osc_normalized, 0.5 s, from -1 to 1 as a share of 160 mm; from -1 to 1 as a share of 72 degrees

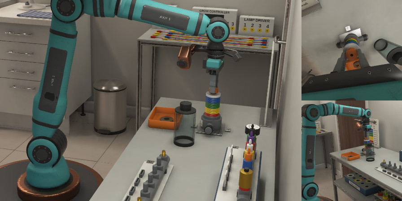R 687 202 168, 0 0 -100, 9 -100 0, 34. Camera 1161 -1556 767, -36 87 -34, 92 39 2

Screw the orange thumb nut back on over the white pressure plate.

[0.000, -0.002, -0.005, -0.002, 0.000, -0.735, 0.55]
